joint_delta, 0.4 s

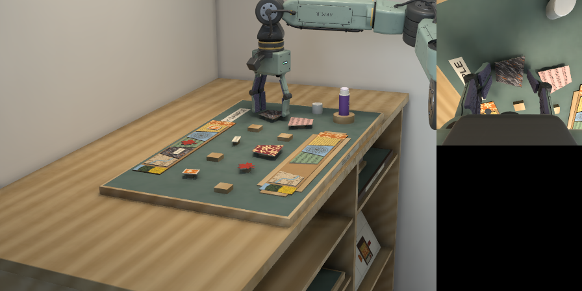R joints 82 103 -87 89 -77 94 -60, 668 -332 45, 0 0 -100, -92 39 0, 71. Torso joints 618. Camera 261 1292 527, 31 -89 -33, -95 -31 -4

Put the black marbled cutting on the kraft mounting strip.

R502498499504498498501475
